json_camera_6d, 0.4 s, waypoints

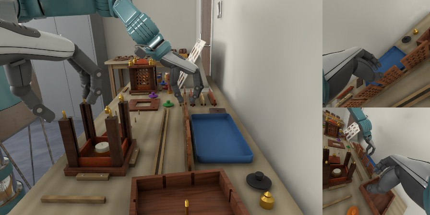R -139 -6 317, 10 75 65, 77 -48 43, 47, tips 15 16 124, 24 78 126, 6 78 126. L 73 -28 612, 10 94 33, -99 7 10, 16, tips 15 -31 125, 24 -63 126, 6 -62 125. Base. Camera 1153, -5 -94 -34
{"right": {"position": [-0.139, -0.006, 0.317], "rotation": [-0.631, -0.459, 0.626, 0.769, -0.476, 0.426], "gripper": 0.047, "thumb": [0.015, 0.016, 0.124], "index": [0.024, 0.078, 0.126], "middle": [0.006, 0.078, 0.126]}, "left": {"position": [0.073, -0.028, 0.612], "rotation": [-0.073, 0.340, -0.938, -0.992, 0.071, 0.103], "gripper": 0.016, "thumb": [0.015, -0.031, 0.125], "index": [0.024, -0.063, 0.126], "middle": [0.006, -0.062, 0.125]}, "base": [0.000, 0.000, 0.000]}

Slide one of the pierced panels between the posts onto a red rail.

{"right": {"position": [-0.139, -0.007, 0.317], "rotation": [-0.631, -0.459, 0.626, 0.769, -0.476, 0.426], "gripper": 0.047, "thumb": [0.015, 0.016, 0.124], "index": [0.024, 0.079, 0.126], "middle": [0.006, 0.078, 0.126]}, "left": {"position": [0.077, 0.009, 0.627], "rotation": [-0.074, 0.346, -0.935, -0.993, 0.065, 0.102], "gripper": 0.016, "thumb": [0.015, -0.031, 0.125], "index": [0.024, -0.062, 0.126], "middle": [0.006, -0.062, 0.125]}, "base": [0.000, 0.000, 0.000]}
